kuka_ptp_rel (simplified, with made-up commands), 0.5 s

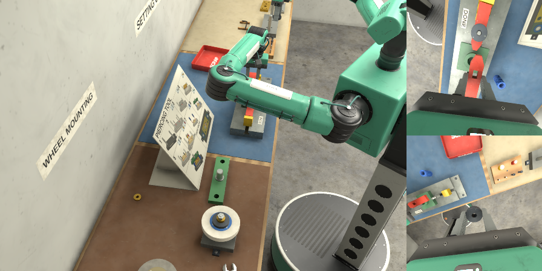R joints 108 37 -85 87 -76 106 -146, 621 -204 1197, 0 0 -100, 33 -94 0, 36. L joints 101 27 -97 103 -81 86 18, 547 60 1031, 0 1 -100, 84 54 0, 30. Torso joints 639. Base. Camera -211 1231 2056, 47 -53 -71, -75 -67 0

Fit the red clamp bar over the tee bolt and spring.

R: GRIP(0.4)
L: PTP_REL {A1 -1.01, A2 -8.39, A3 0.54, A4 -9.17, A5 -0.07, A6 0.45, A7 -3.66}
L: GRIP(19.5)
